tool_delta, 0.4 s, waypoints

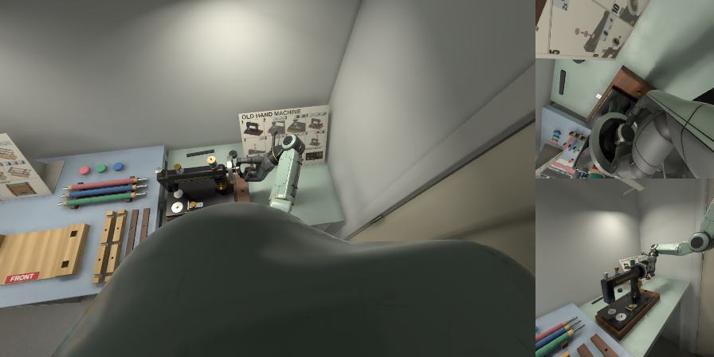R -132 775 449, -99 0 -13, 2 99 -14, 22, tips 22 28 129, 23 83 130, 8 54 76, -14 52 67. Base. Camera 982, 0 89 47, 100 0 0

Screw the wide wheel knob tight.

R501502501501499456505t500496500i500504500m500500500r500500501 B500500500
